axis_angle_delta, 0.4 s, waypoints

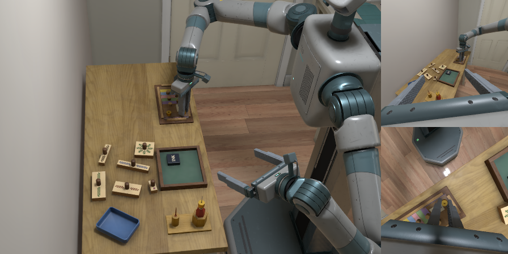R 492 -216 42, 0 0 -100, 65 76 0, 18. L 409 339 328, 45 -79 -40, -86 -52 5, 128. Base. Camera 719 1203 1319, -13 -71 -69, -99 13 6

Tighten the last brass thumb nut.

right position: 0.0 0.0 -0.1; rotation: 0.00 0.00 -1.00 59.6; gripper: 1.4
left position: 0.0 0.0 0.0; rotation: 0.58 -0.78 0.23 0.1
base: 0.0 0.0 0.0
